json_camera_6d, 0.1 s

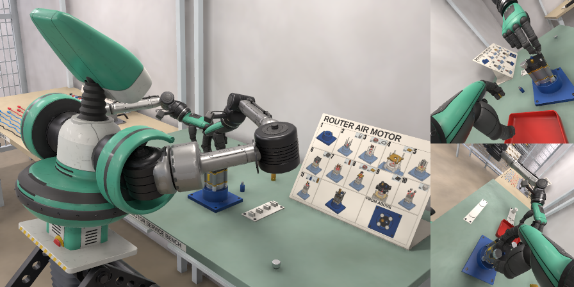R -1 46 1511, 1 94 33, -61 -26 75, 29, tips 15 25 124, 24 69 125, 6 68 125, -10 40 66, -21 39 60. L -25 15 1710, 31 93 21, -86 19 47, 68, tips 15 -5 125, 24 -88 125, 6 -88 125, -10 -40 66, -22 -39 60. Base. Camera 722, 1 -94 -34
{"right": {"position": [-0.001, 0.046, 1.511], "rotation": [-0.789, 0.210, -0.577, -0.614, -0.258, 0.746], "gripper": 0.029, "thumb": [0.015, 0.025, 0.124], "index": [0.024, 0.069, 0.125], "middle": [0.006, 0.068, 0.125], "ring": [-0.010, 0.040, 0.066], "little": [-0.021, 0.039, 0.060]}, "left": {"position": [-0.025, 0.015, 1.710], "rotation": [-0.400, 0.326, -0.857, -0.861, 0.187, 0.473], "gripper": 0.068, "thumb": [0.015, -0.005, 0.125], "index": [0.024, -0.088, 0.125], "middle": [0.006, -0.088, 0.125], "ring": [-0.010, -0.040, 0.066], "little": [-0.022, -0.039, 0.060]}, "base": [0.000, 0.000, 0.000]}

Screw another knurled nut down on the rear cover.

{"right": {"position": [-0.002, 0.047, 1.512], "rotation": [-0.433, 0.299, -0.851, -0.902, -0.137, 0.410], "gripper": 0.028, "thumb": [0.015, 0.025, 0.124], "index": [0.024, 0.069, 0.125], "middle": [0.006, 0.069, 0.125], "ring": [-0.010, 0.040, 0.066], "little": [-0.021, 0.039, 0.059]}, "left": {"position": [-0.026, 0.015, 1.710], "rotation": [-0.400, 0.325, -0.857, -0.861, 0.187, 0.473], "gripper": 0.068, "thumb": [0.015, -0.004, 0.125], "index": [0.024, -0.088, 0.125], "middle": [0.006, -0.088, 0.125], "ring": [-0.010, -0.040, 0.066], "little": [-0.021, -0.039, 0.060]}, "base": [0.000, 0.000, 0.000]}
